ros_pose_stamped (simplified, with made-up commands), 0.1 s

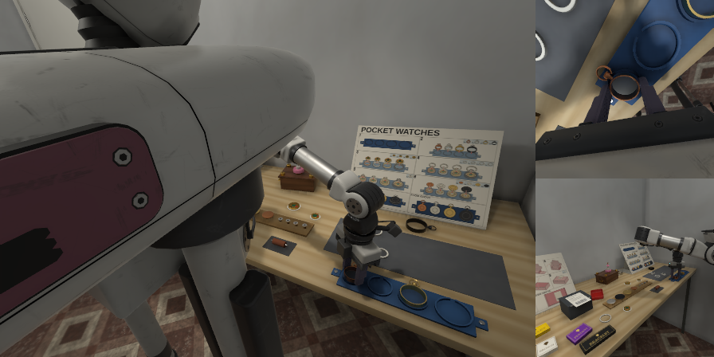R 479 -187 26, 1 6 -100, -66 -75 -5, 44. Base. Camera 6 -291 548, 73 51 -45, 52 -84 -11
pose: {position: {x: 0.4790, y: -0.1871, z: 0.0258}, orientation: {x: -0.936, y: 0.351, z: 0.007, w: 0.031}}
gripper: {position: 0.0435}
base: {forward: 0.0000, left: 0.0000, turn_left: 0.000}

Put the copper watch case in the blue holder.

pose: {position: {x: 0.4791, y: -0.1871, z: 0.0239}, orientation: {x: -0.936, y: 0.351, z: 0.006, w: 0.030}}
gripper: {position: 0.0535}
